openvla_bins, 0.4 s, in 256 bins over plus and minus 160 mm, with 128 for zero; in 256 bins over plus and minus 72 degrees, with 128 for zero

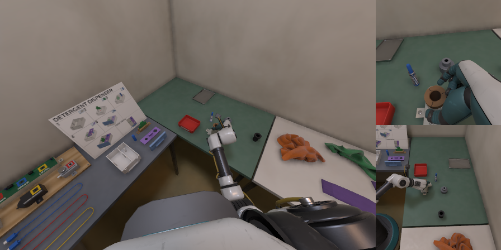R 187 5 810, -40 7 91, 80 -46 38, 33, tips 15 14 124, 15 81 125, 6 44 74, -10 40 66, -21 39 60. Base. Camera 719, 0 -64 -77

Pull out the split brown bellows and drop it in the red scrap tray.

128 129 129 128 128 129 89 128 130 128 128 126 128 128 128 128 128 128 128 128 128 128 128 128 128
